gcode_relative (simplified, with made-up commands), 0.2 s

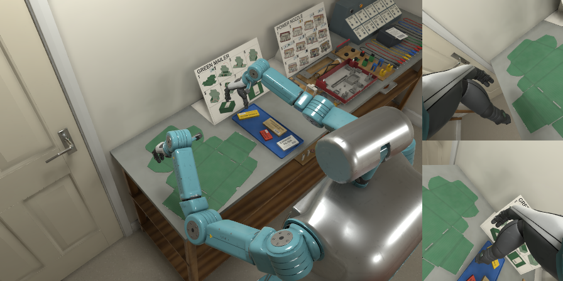R 676 -217 263, -14 -2 -99, 97 17 -14, 82, tips 15 -1 125, 21 96 126, 4 97 125. L 599 201 263, -14 -2 -99, -97 -17 14, 85, tips 15 3 125, 21 -97 126, 4 -97 125. Base. Camera -96 605 1336, 49 -42 -76, -66 -76 0

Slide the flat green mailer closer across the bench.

T1 G91 G1 X0.0 Y0.1 Z-0.7 A0.0 B0.0 C0.0 S85.4
T2 G91 G1 X0.0 Y0.2 Z-0.9 A0.0 B0.0 C0.0 S85.4
